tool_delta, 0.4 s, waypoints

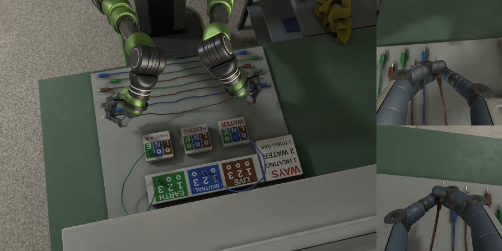R -197 899 293, -65 75 -13, -34 -13 93, 0, tips 0 -7 144, 12 -1 142, -12 12 147. L 251 898 385, 64 75 16, 9 13 -99, 0, tips 0 7 144, 12 1 142, -12 -12 147. Base. Camera 992, 4 96 28, 100 -4 0

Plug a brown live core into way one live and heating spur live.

R516466450511460540500t500513494i500496498m500479490 L533531464491460459500t500487494i500504498m500521490 B500500500
